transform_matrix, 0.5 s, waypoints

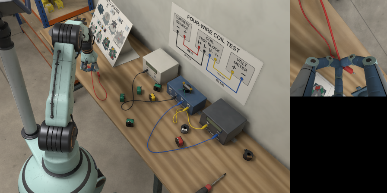R 334 438 73, 0 0 -100, -29 96 0, 0, tips 0 -3 131, 9 7 131, -7 5 130. Base. Camera -86 -629 1173, 38 51 -77, 80 -60 0
matrix: -0.956 -0.294 0.004 0.334 -0.294 0.956 0.004 0.438 -0.005 0.003 -1.000 0.073; gripper: 0.000; thumb: 0.000 -0.003 0.131; index: 0.009 0.007 0.131; middle: -0.007 0.005 0.130
base: 0.000 0.000 0.000

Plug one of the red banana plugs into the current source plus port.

matrix: -0.956 -0.294 0.002 0.334 -0.294 0.956 0.003 0.438 -0.003 0.002 -1.000 0.084; gripper: 0.011; thumb: 0.000 0.013 0.117; index: -0.013 -0.007 0.110; middle: 0.012 -0.007 0.111
